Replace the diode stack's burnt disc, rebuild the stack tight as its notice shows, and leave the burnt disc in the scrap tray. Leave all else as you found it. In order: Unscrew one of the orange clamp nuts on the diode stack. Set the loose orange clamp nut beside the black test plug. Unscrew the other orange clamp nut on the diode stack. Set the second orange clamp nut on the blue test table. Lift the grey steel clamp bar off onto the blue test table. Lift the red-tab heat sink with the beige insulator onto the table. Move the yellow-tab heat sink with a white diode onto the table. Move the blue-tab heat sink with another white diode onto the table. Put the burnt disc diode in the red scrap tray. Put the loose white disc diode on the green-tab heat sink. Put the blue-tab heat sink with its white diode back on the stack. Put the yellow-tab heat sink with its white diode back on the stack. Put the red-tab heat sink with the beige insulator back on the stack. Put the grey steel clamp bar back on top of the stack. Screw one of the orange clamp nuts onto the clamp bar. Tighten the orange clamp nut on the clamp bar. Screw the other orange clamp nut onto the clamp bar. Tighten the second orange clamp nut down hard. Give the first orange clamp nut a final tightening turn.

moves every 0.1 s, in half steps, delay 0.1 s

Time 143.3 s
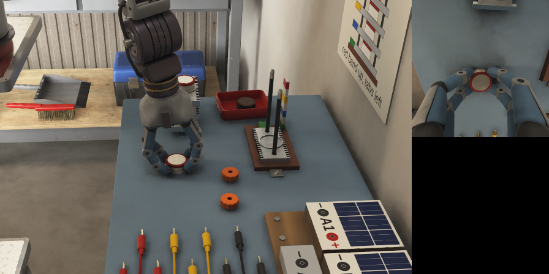C533 R488651460513599501599487507024t518480647i518520647m482521647r482479647e452499474

R500496500t500515494i500477490m500478490r500522491
R500478500i500479491m500480491
R505456502t500512495i500484494m500485494r500517493
R518430505t499512496m500485495
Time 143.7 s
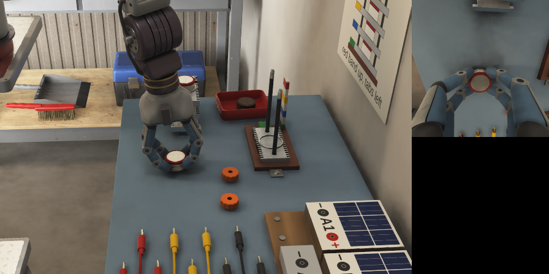C533 R488648460513599501599487507019t519482646i518517646m482518646r482481646e451498474

R534414511t499513495i500483494m500484494r500518493
R550410517t499514495i500480493m500481493r500521492
R564416519t500516493i500478490m500479491r500523490
R572424522t500517493i500476489m500477490r500524489
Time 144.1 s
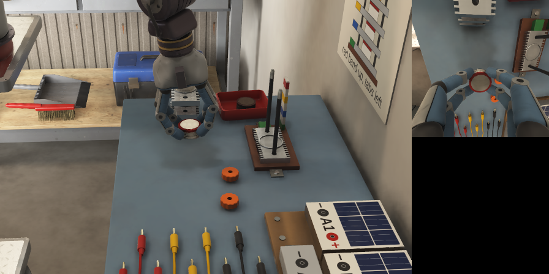C533 R496631463513599501599487507019t519482646i518517646m482518646r482481646e444488482

R578430526
R585436527i500477490r500524490
R587440526
R589448527
